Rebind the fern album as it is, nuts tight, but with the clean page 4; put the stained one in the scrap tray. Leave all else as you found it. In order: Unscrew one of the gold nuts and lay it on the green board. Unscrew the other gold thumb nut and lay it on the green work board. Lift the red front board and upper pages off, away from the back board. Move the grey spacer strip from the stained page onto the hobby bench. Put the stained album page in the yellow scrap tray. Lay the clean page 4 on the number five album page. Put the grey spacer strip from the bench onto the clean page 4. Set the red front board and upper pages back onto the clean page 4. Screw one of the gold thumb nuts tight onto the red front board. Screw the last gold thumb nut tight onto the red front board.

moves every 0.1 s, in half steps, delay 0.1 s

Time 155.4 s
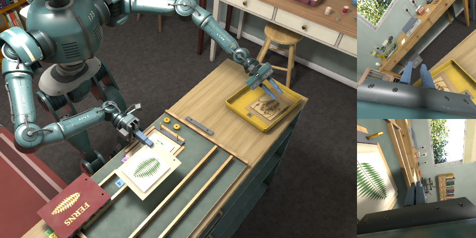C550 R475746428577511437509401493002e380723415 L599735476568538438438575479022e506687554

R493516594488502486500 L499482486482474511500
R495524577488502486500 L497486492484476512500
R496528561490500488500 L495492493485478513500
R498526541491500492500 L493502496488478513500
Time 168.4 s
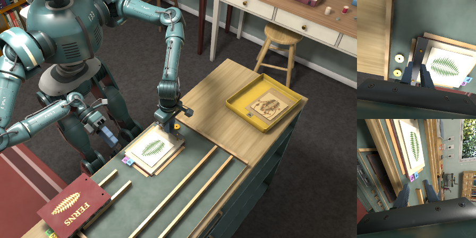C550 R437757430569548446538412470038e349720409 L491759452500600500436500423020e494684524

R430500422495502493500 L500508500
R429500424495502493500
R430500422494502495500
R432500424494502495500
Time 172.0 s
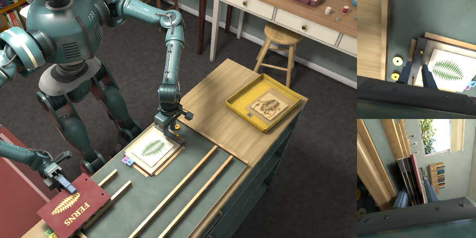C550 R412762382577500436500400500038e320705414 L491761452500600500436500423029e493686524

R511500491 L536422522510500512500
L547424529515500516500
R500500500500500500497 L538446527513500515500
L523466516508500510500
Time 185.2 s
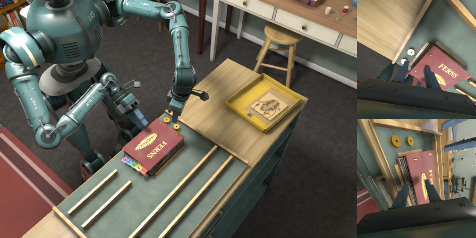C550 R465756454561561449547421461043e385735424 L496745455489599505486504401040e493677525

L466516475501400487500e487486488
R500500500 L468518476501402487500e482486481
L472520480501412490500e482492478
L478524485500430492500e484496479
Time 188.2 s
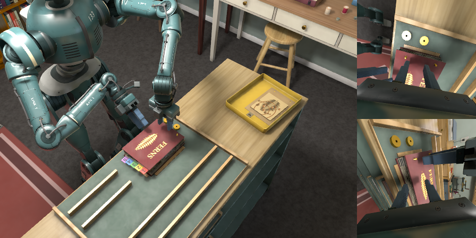C550 R465756454561561450547421461043e385735424 L487753455500600500579500438037e491674523

R500500500 L504500582500504500500
L503500562
L501500534
L502500513
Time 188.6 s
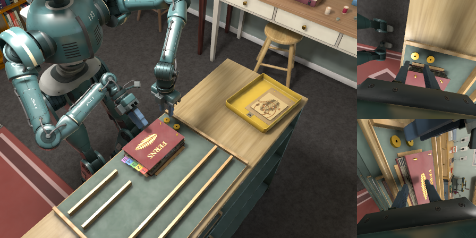C550 R465756454561561450547421461043e385735424 L487753471500600500577500436037e498668538

hold
hold
hold
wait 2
R492490485 L499512501500494500500
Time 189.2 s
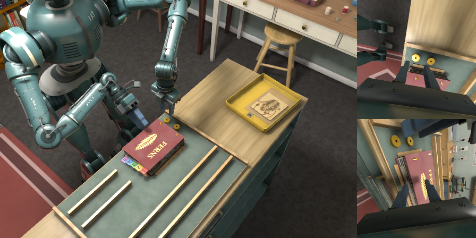C550 R465756454561561449547421461043e385735424 L488753471500600500577500436037e498668539

R482480467e475478471 L499524501500488500500
R468468441 L497538500500482500500
R457458420 L497546500500478500500
R452464410 L499548501500484500500
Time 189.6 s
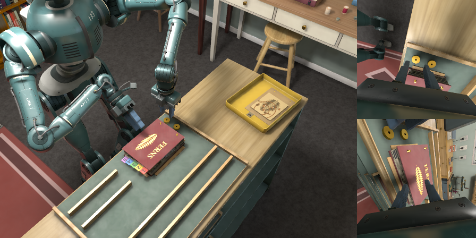C550 R460750444561561450547421461043e374728415 L487760472500600500584500445037e499672537

R452476410 L499546501
R452488410 L500534500500498500500
R451496412 L500522500500498500463
R452500416 L500510500
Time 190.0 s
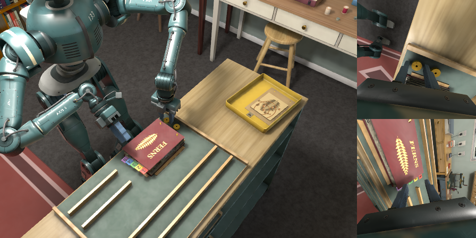C550 R449746424561562450548421461043e351719409 L487768472500600500586500450037e499676535

R460500425
R472500447
R485500472
hold
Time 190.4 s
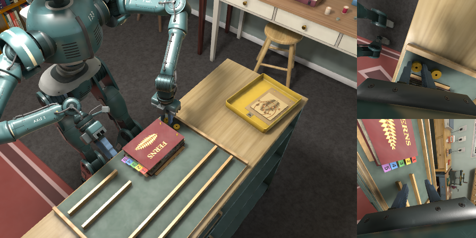C550 R441746410561562450547421461043e338713408 L487769472500600500587500450025e499676535

R500500497
hold
hold
L500484500e497486500
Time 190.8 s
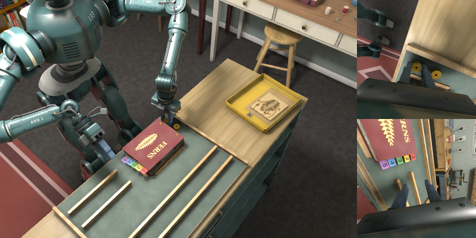C550 R441746409561562450547421461043e338712408 L487769472500600500587500450025e499676535

L500466500e497474506
L499444499e498468511
L498434493e495464512
L493448475
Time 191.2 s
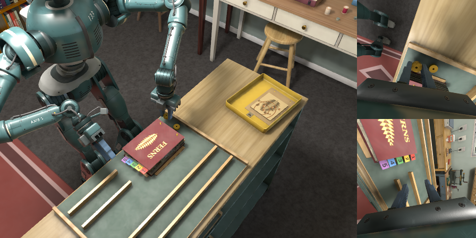C550 R441746409560562450548421461043e338712408 L487758471500600500587500450025e498669537

R500500500 L488472457
L490490461
L493498472
L497500486
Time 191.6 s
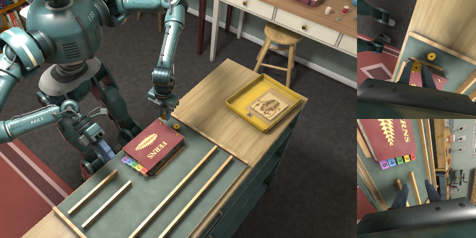C550 R441746409560562450547421461043e338712408 L485754463500600501587500450025e495670531

hold
hold
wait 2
L494500495
L490500488
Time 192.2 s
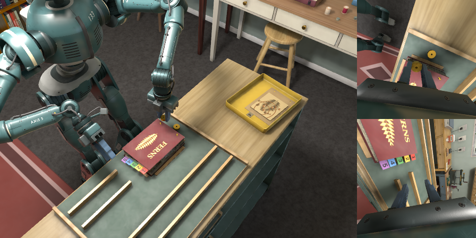C550 R441746409560562450547421461043e338712408 L484754463500600500587500450025e495670530

L485500484
L485500484
L488502489
L496504496
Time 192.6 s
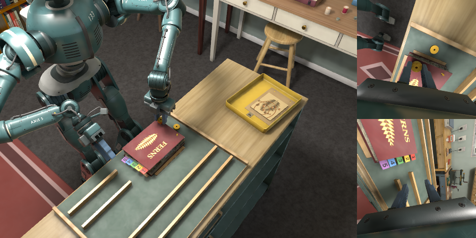C550 R441746409560562450547421461043e338712408 L481755459500600500587500450025e493671527

L500508500
L500512500
L500512500
L501508499
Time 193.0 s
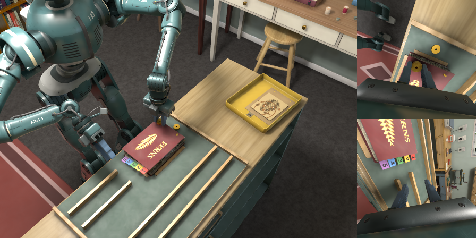C550 R441746409560562450547421461043e338712408 L481757459500600500587500450025e493672527

L500504500
L500502500
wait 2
L500502500500546500500e501504501
Re501494499 L500502500500592500500
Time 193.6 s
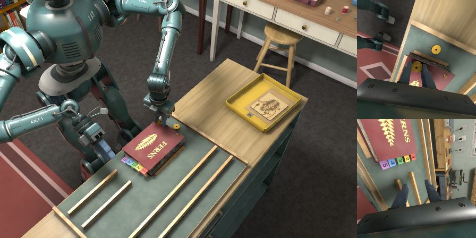C550 R441746409561562450547421461043e338712408 L481757459500600500584500446025e493672527

L500502500500608500500
L500502500499610501500
L500502500499608501500e506512505
L500502500499608501500
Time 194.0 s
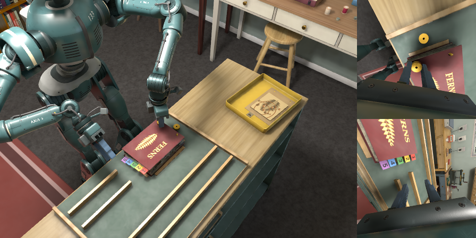C550 R441746409561562450547421461043e338712408 L481757459501600500509500400025e495676528

L500502500499608501500
L500502500499608501500e506512505
L500502500499608501500
L500502500499608501500
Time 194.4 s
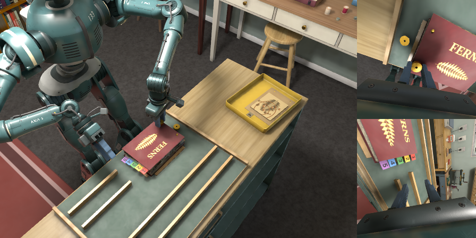C550 R441746409561562450547421461043e338712408 L481757459501600500440501420025e495678529

L500502500500608503500e504512504
L500502500500610503500
L500502500501610501500
L500502500501608501500e501508501
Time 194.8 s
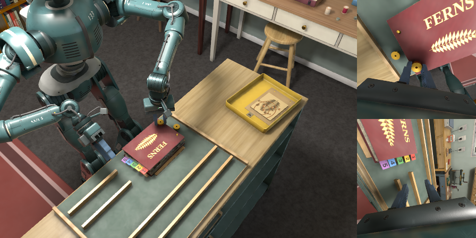C550 R441746409561562450547421461043e338712408 L482757459501600500401501490025e496680530

L500502500501606501500
L500502500501608501500
L500502500501608501500e501508501
L500502500501610501500
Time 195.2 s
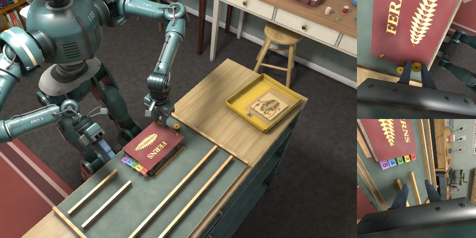C550 R441746409560562450547421461043e338712408 L482757459501600499425501566025e497683530

L500502500501608501500
L500502500501608501500e500506500
L500502500501608501500
L500502500500608500500
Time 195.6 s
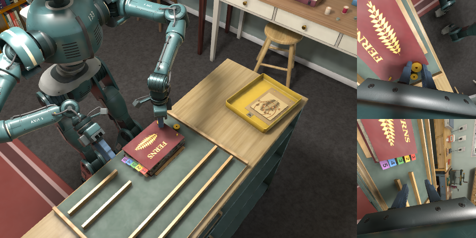C550 R441746409560562450547421461043e338712408 L482757459500600499497501600025e497684531

L500502500500610500500e500508497
L500502500500608500500
L500502500500608500500e500504500
L500502500500608500500
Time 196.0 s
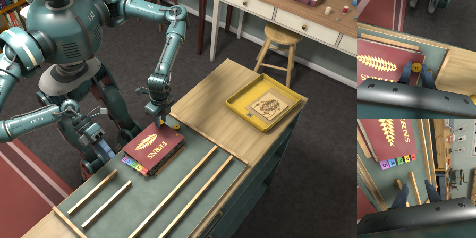C550 R441746409561562450547421461043e338712408 L482757459500600500578500562025e498686531

L500502500500608500500
L500504500500600500510e500504500
L500504500500562500508
L500502500500522500500
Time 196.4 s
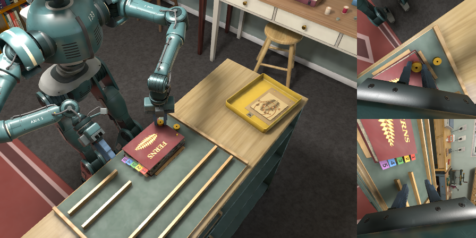C550 R441746409561562450547421461043e338712408 L482758459500600500600500499033e498687531

L500500500500504500500
L500498500500492500500
L500500500500454500500
L500500500500412500500e500496500
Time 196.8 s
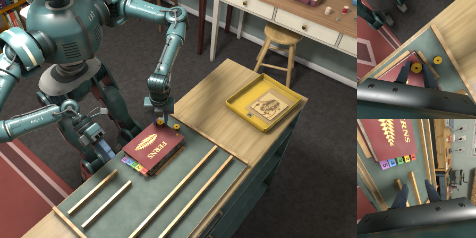C550 R441746409560562450547421461043e338712408 L482758459500600500599500513033e498687531

L500500500500394500500
L499498499500392500500e499490499
L500500500500390500500
L500500500501390499500
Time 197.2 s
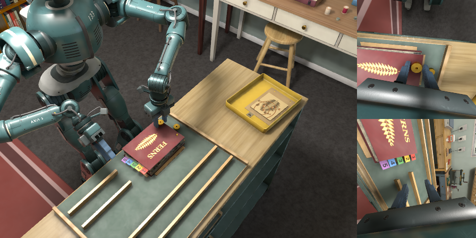C550 R441746409560562450547421461043e338712408 L482758459500600500567501574033e498686531

L500500500501392499500e497490497
L500500500500390500500
L500498500500390500500
L500500500500392500500e499492499
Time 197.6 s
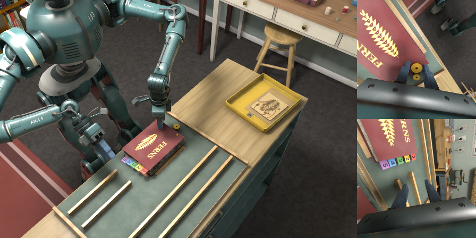C550 R441746409560562450547421461043e338712408 L482758459500600500489500599033e497684530

L500500500500392500500
L500500500500390500500
L500500500500390500500e497488497
L500500500500392500500
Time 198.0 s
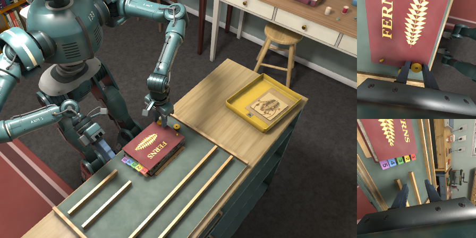C550 R441746409561562450547421461043e338712408 L482758459500600499419501559033e497683530

L500498500500392500500
L500500500501390501500e497492497
L500500500501390501500
L500500500500390500500e497490497
